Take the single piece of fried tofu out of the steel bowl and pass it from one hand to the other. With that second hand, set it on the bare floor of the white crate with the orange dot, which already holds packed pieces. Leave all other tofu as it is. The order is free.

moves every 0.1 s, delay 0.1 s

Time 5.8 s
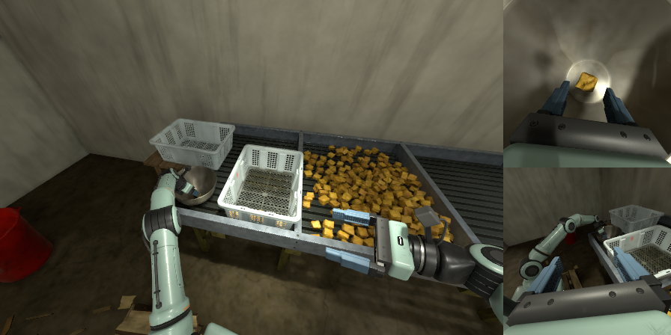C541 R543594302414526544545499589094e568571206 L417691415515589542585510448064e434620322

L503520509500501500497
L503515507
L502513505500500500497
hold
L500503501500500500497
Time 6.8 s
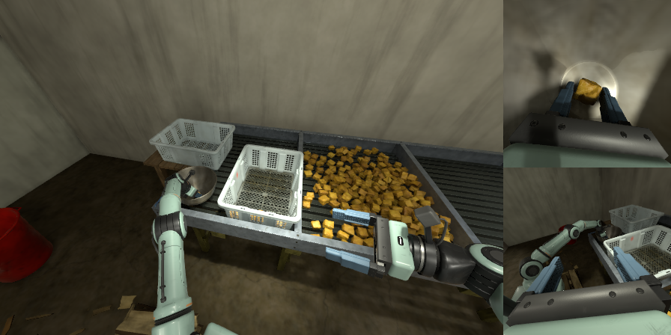C541 R543594302414526544545499589094e568571206 L418701419515590542585510448049e434632325

L500500500500500500497
hold
L500500500500500500497
hold
L500500500500500500497
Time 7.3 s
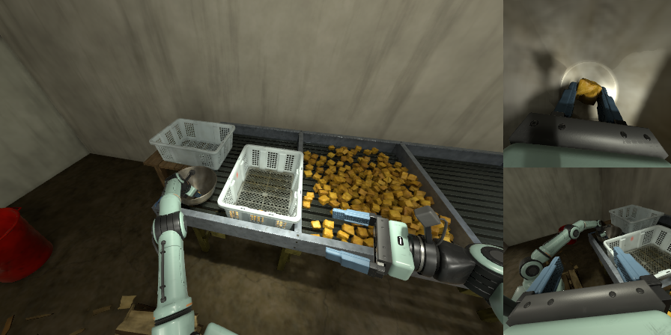C541 R543594302414526544545499589094e568571206 L418701418515590542585510448040e434632325

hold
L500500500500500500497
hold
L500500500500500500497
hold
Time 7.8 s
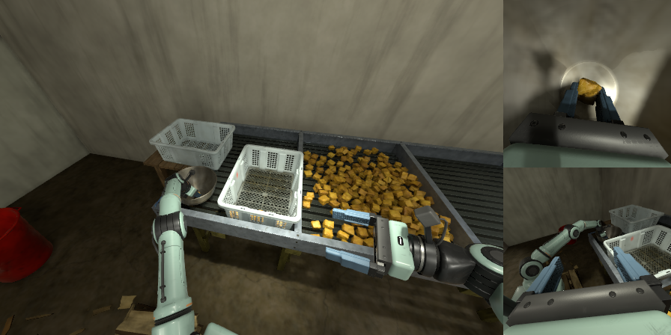C541 R543594302414526544545499589094e568571206 L418701418515590542584510448035e434632325

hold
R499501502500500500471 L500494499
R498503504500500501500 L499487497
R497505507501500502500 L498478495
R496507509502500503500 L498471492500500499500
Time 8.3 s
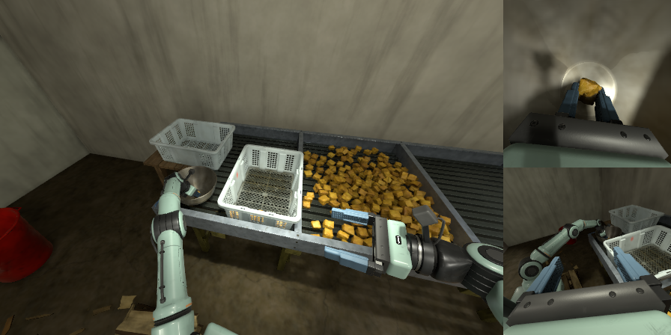C541 R542595303414526544545499589094e568571207 L418698418515589542585510448033e434630325

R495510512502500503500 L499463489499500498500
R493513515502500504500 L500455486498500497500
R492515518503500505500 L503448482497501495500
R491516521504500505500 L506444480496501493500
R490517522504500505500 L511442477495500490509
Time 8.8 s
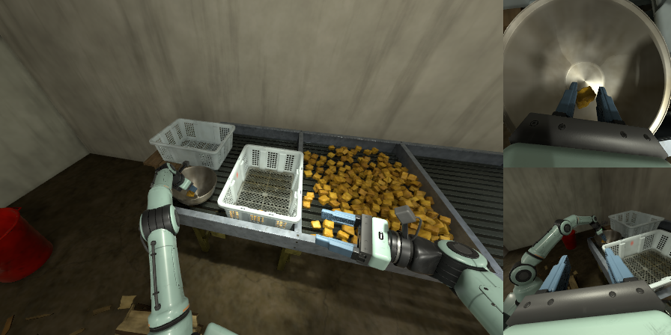C541 R540600309412518544545498589065e570570213 L418679412519590540585505447037e433616320

R489517523504500506500 L516444476493500487497
R490515519503500505500 L518453479493500487497
R494509512 L512473488495500491497
R498503505501501501500 L505490495497500496497
L501500499499500499497
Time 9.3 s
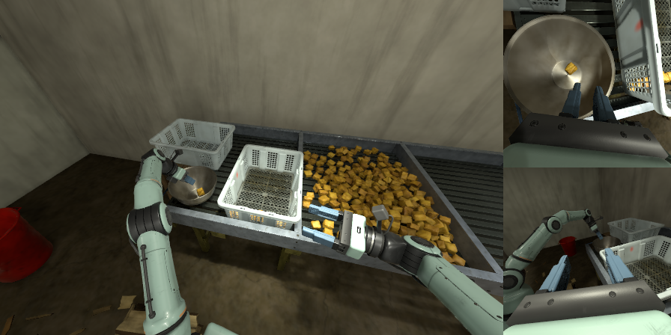C541 R536606317411510545545497589065e572571224 L424659403534588533584487448026e432606315

hold
L500500500500500500497
L500500500500500500497
R500500500 L500500500500500500497
L500501500500500500497
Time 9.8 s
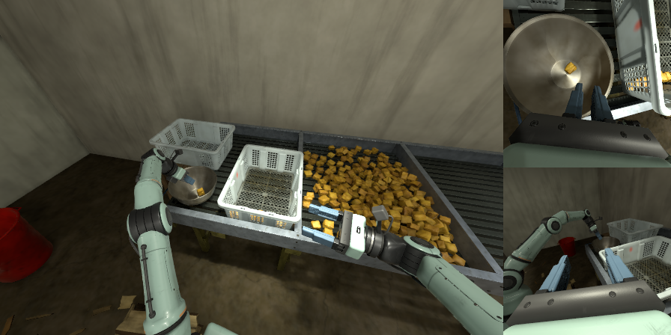C541 R536606317412510546546497589065e572571224 L424659403534588532584487448021e432607315

hold
L500500500500500500497
L500500500500500500497
L500500500500500500497
hold
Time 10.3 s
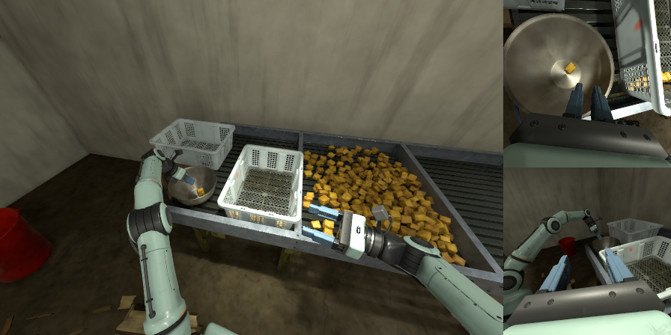C541 R536606317412510546546497589065e572571224 L424659403534588532584487448014e432607315

L500500500500500500497
hold
L500500500500500500497
hold
L500500500500500500497
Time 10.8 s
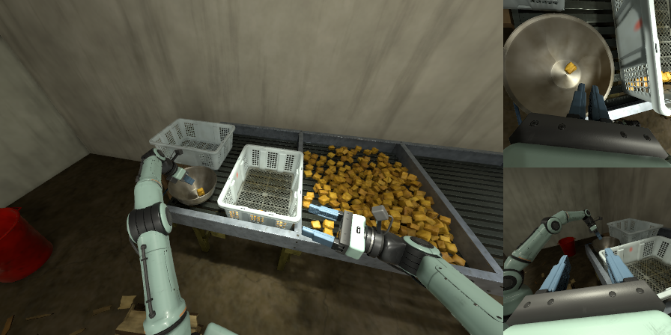C541 R536606317412510546546497589065e572571224 L424659403534588532584487448012e432607315

hold
L500500500500500500497
hold
L500500501500499500540
L500502501500497501540
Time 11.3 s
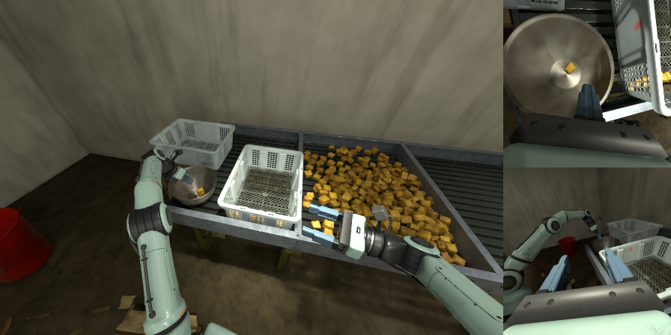C541 R536606317412510546546497589065e572571224 L424659403534588532584487448000e432607315

L501504503500493501540
L501507505500488502534
L502509507501484503500
L501511508501481504500
L502513509501480504500
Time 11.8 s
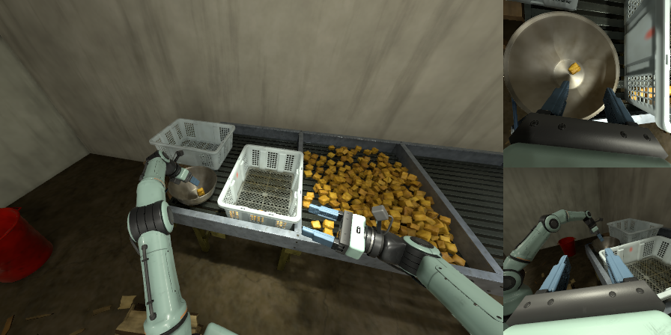C541 R536606317412510546546497589065e572571224 L424662405526589537592490462065e435603314

L501515509500479504500
L501517510500479505500
L502519510500479505500
L502522511500479504500
L501526512501481504500
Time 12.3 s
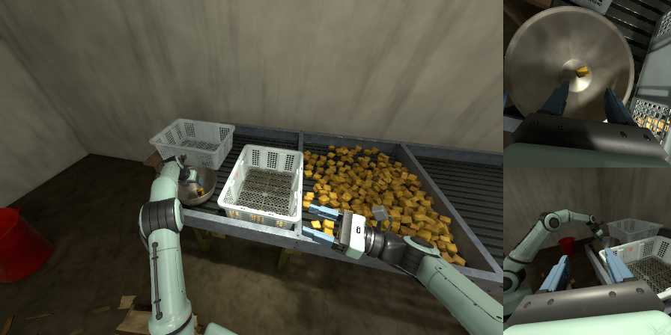C541 R536606317412510546546497589065e572571224 L425670410506590543600496494065e442600314

L500528513501484503500
L499525511500490503500
L499518508500494501500
hold
hold
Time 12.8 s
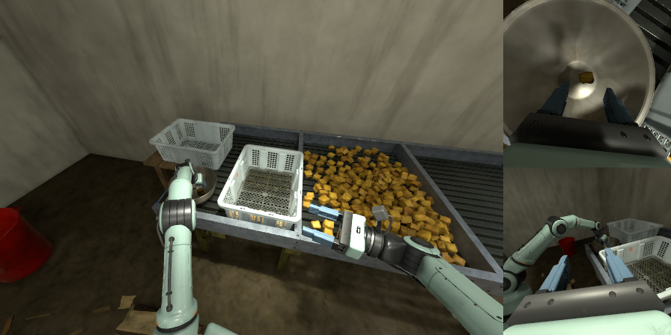C541 R536606317412510546546497589065e572571223 L425680414494590543599500513065e449607320

hold
L500505502500501500497
L500512504500501501496
L499522507
L499529510500500500497
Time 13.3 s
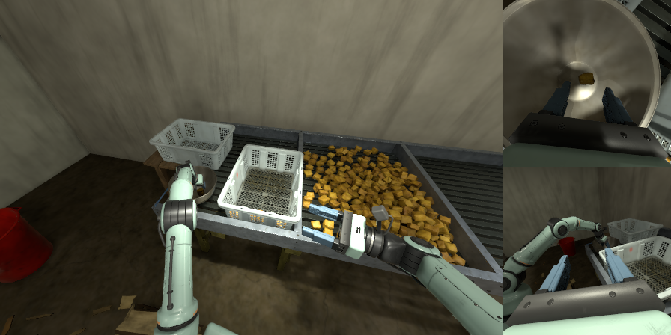C541 R536606317412510546546497589065e572571224 L425683415494590543599500513061e449609321

L498533511
L498532511500500500497
L498526510
L499521509500500500497
L499515508
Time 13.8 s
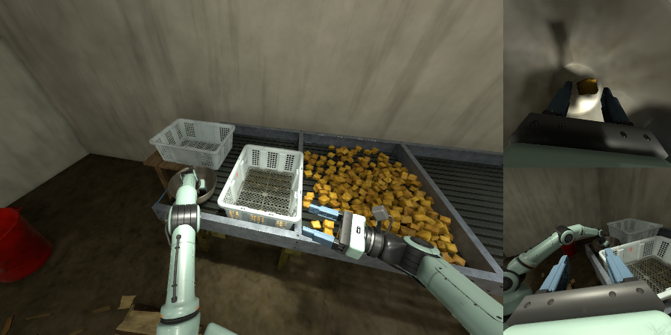C541 R536606317412510546546497589065e572571223 L424696420494590543599500513052e448621326

L499512506500500500497
L500507504
L500503501501500500497
hold
L500500500500500500497
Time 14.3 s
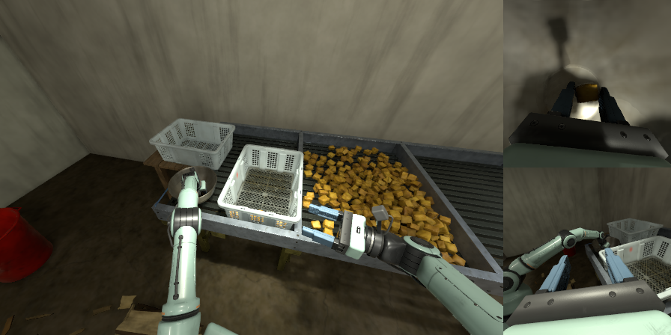C541 R536606317412510546546497589065e572571224 L424700422494590544599500513046e447627327

L500500500
L500500500500500500497
hold
L500500500500500500497
hold
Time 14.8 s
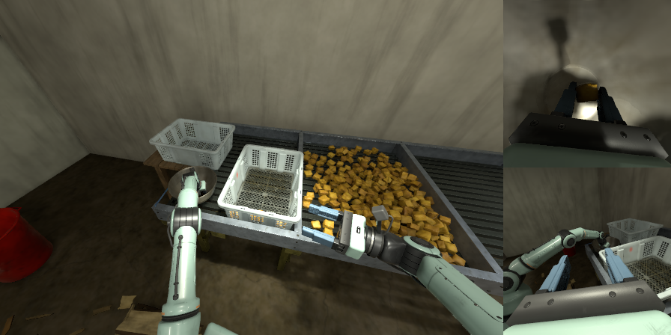C541 R536606317412510546546497589065e572571224 L424700422494590544599500513037e447627327

L499500500500500500497
hold
L500500500
hold
hold
R500501501500500500492 L501494498
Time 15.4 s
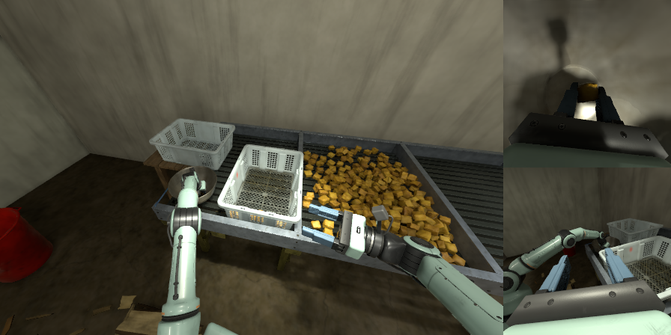C541 R536606317412510546546497589065e572571224 L424700422494590544599500513035e447627327

R499502502500500501500 L501487496500499500500
R498503504 L502477494500499500497
R498504505500501502500 L503470492500500500496
R497506507500501502500 L504462488499501499500
R496507508500501503500 L506455485499501497500
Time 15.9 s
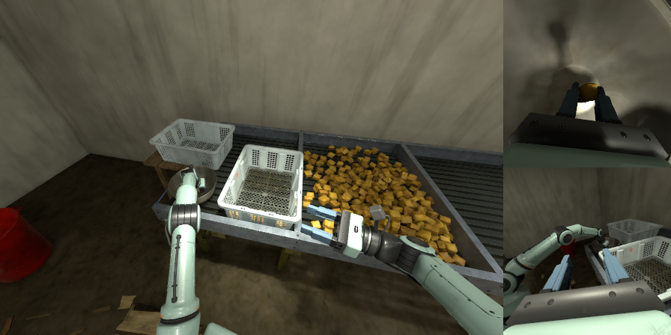C541 R535608319412508546546497589057e573571226 L425690419495590543599500513031e449617324

R495509510501500504500 L509448482498501494500
R494510512501500504500 L513444480498501492500
R493511514500501505500 L516443478497502489500
R492512516500501505500 L521444476496503486500
R492513516501501506500 L524448476495504483500
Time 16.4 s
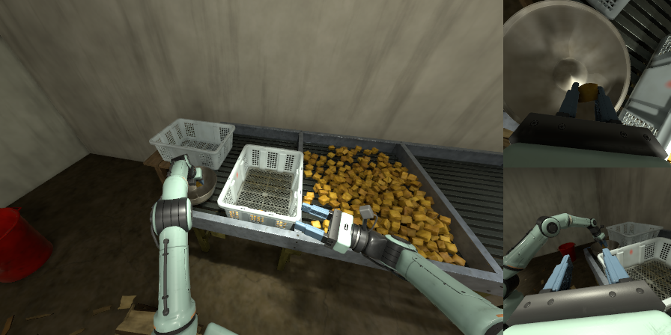C541 R533612324412503547547500588057e574572232 L430668411506591541599489511031e448602317

R492513517501501506500 L527454477495505480500
R492513517501502506500 L527461479495505479500
R491513517500502505500 L527468480495505478500
R490513517500501505500 L526474482495505478500
R491512517500501505500 L525478484494505478500
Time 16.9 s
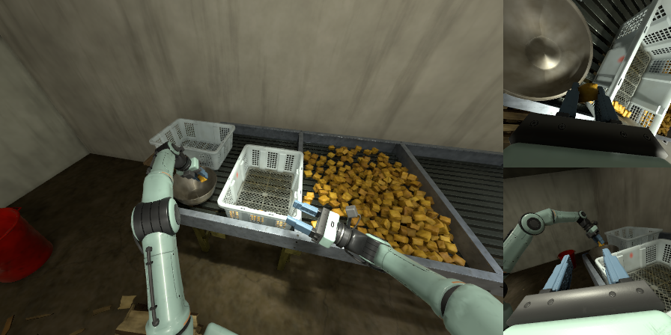C541 R528618333413493549549504587057e575576245 L443648400540586532590456506031e442594310

R491512517501501505500 L525482486494505479500
R490511517501501506500 L524484486494505479500
R490511517501501506500 L524486486495505479500
R489510517500501505500 L523487487495505478500
R489510517500501505500 L523488487495505478500
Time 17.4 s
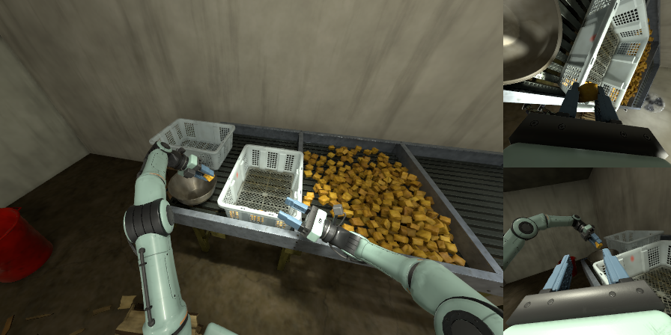C541 R524623340414486550549507587057e575580254 L453641394566572522573432505031e438596310

R488509517500501504500 L523489487495505478500
R488509517500501504500 L523488487495505479500
R487507516501501504500 L524488486495505479500
R487506515501501504500 L525488485495505479500
R488504514500501503500 L526488484495505479500
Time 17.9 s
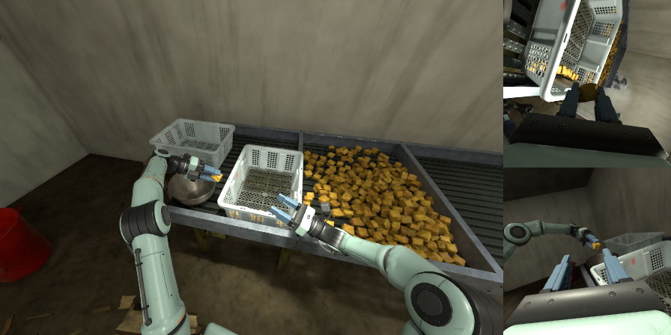C541 R518627347416480550550509586057e574585264 L464635388587547511547412506031e435599311

R489503511 L528487483495505479500
R490501509500500501500 L530487481494505479500
R491500507500500501500 L532487478494505478500
R493499506 L535487475495505479500
R495499504 L541487471495504480500
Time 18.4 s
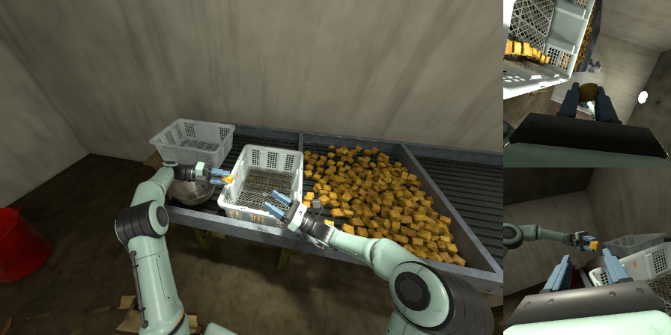C541 R514628352417478551550511586057e572588269 L477629379599516501516402512031e434597309

R497500502 L546488466496504481500
L547490464496504485500
L544493465497503489500
L534496473
L524499481
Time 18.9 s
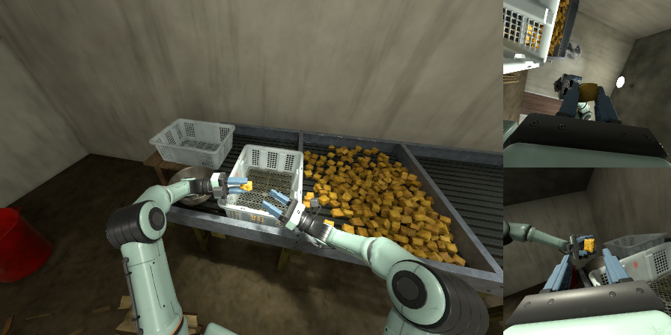C541 R513628353417478551550511586057e572589270 L497625364599491495492402518031e436591304

L512500490
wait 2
L500500500
hold
R499499500500500500497
R495498503500500500496
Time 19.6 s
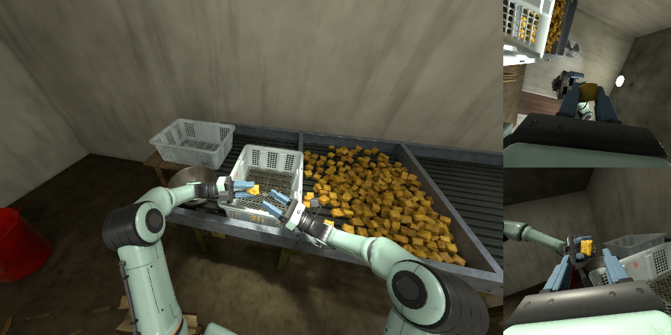C541 R513628353417478551550511586057e572589270 L502625361599490495492402518031e437588302

R491497506 L500500500500500499500
R484495510500500501497
R479493513
R478493513500500500497
R481495512
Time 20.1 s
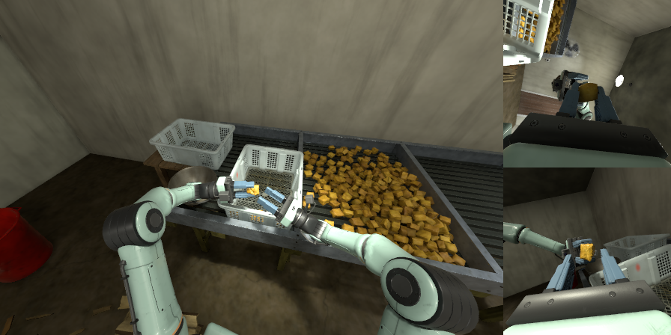C541 R506626357417477551550511586047e569590273 L502625361599490495491402518031e437588302

R486496509500500500497
R489496507
R493498504500500500497
hold
R500500500500501500497
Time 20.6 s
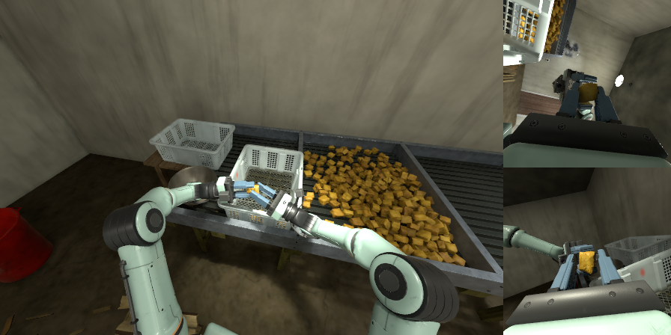C541 R501624360417477551550511586041e567590275 L502625361599490495491402518031e437588302

hold
R501500500500500500497
R500500500
R500500500500500500497
R500500500
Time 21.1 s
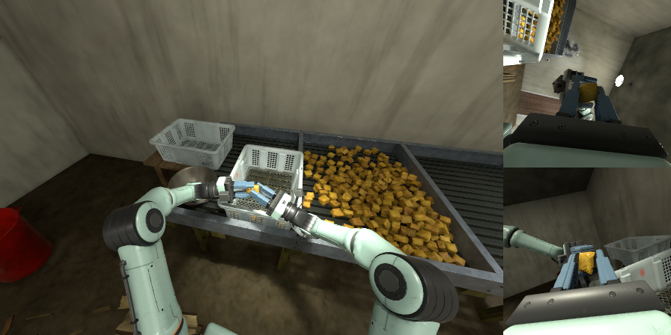C541 R501624360417477551550511586035e567590275 L502625361599490495491402518031e437588302

R500500500500500500497
hold
R500500500500500500497
hold
R500500500
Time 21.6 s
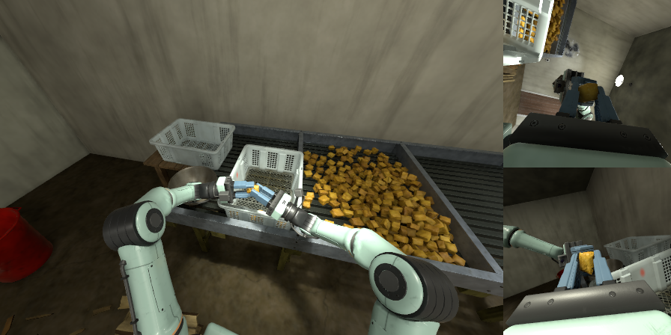C541 R501624360417477551550511586027e567590275 L502625361599490495491402518031e437588302

hold
hold
L500500500500500500540
L500500500500500500540
R500500500500500500497 L500500500500500500540
R500500500500500500496 L500500500500500500522
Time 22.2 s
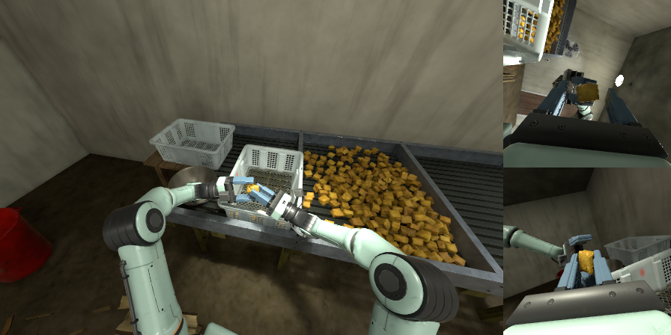C541 R501624360417477551550511586027e567590275 L502625361599490495491402518071e437588302

hold
hold
R501500501 L497500500
R502500502499501499500 L493500500
R503501503497502497500 L485501501
R504501504495502495500 L476502502
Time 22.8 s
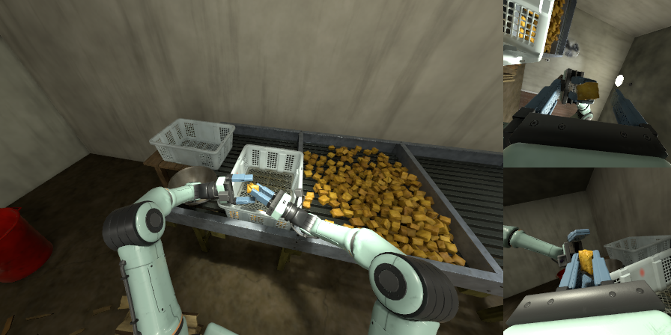C541 R501624361417478552551511585023e567590274 L501625360599490495491402518094e436588302

R505502505494503494500 L468503502
R507502507492504493500 L465504502
R509503509490506491500 L469504501
R511504511488507489500 L477503501
R512504512487507488500 L487501500
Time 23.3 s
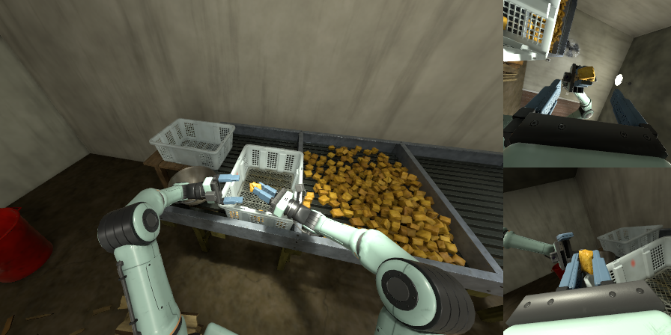C541 R504625364419494559557515580023e566585269 L487626361599490495491402518094e433590302

R513505512486507487500
R514506512485508486500 L499500500
R514506512485509486500
R514507511485509486500
R514508511485508486500
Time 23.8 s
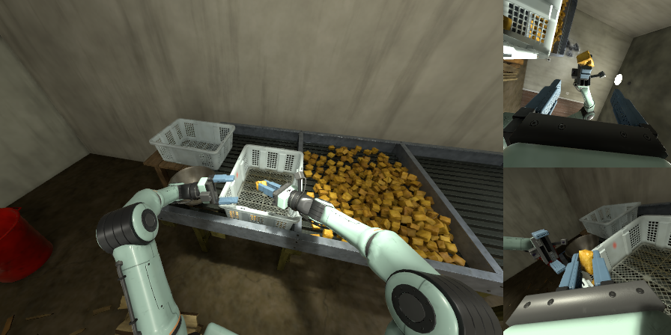C541 R510628369429525566570519569023e563580264 L485626361599490495491402518094e432591302

R515509512485508487500
R514509512485508487500
R514510511485509487500
R514510511485509486500
R515512511485509486500
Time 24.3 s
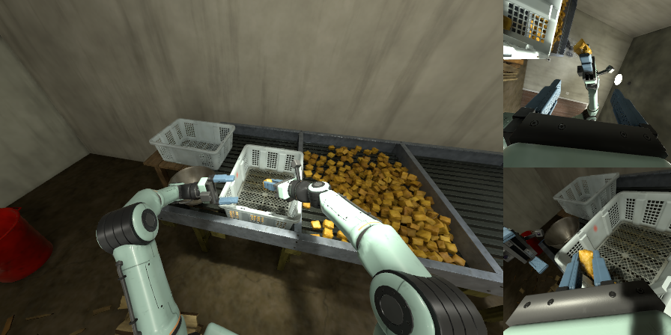C541 R516631374444551565581518556023e555579265 L485626361599490495491402518094e432591302

R515513511485508486500
R515516511485508486500
R515518512485509486500
R515522513485509486500
R515528514485509486500
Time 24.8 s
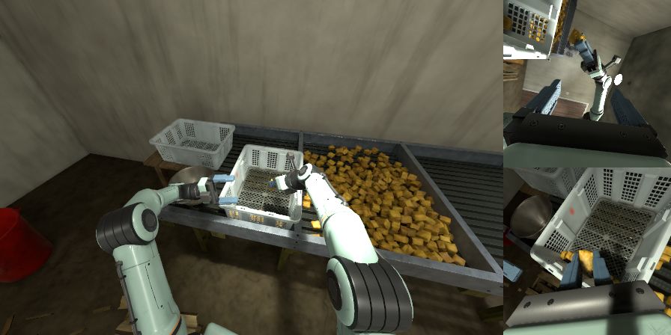C541 R523638379466575556590510542023e540583272 L485626361599490495491402518094e432591302

R513538515487508488500
R509549517489506490500
R504557517493504494500
R500560515
R497560514
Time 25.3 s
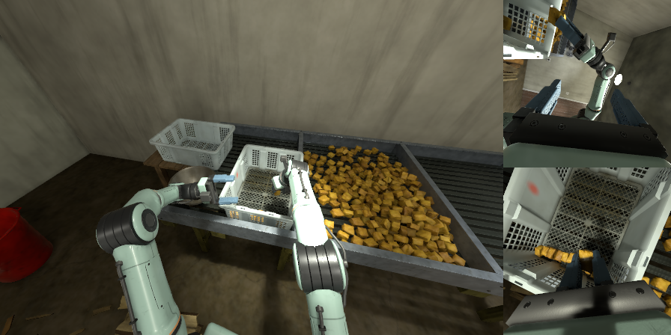C541 R528656386486589543595501530023e532599287 L485626361599490495491402518094e432591302

R496560513500500500500 L500500500
R496558513
R497554512
R497547511
R497539509
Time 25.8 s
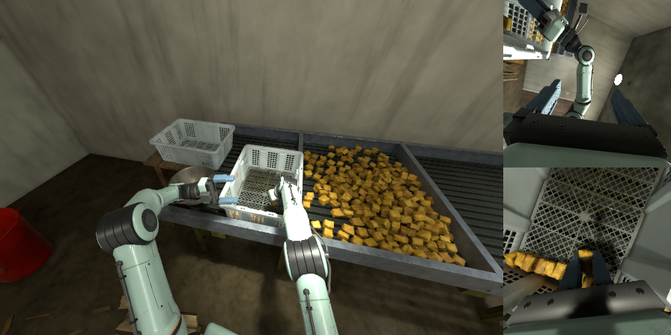C541 R527683392487590542595500530023e531614295 L485626361599490495491402518094e432591302

R497531507
R498523505
R499517503
R499513503
R499510502
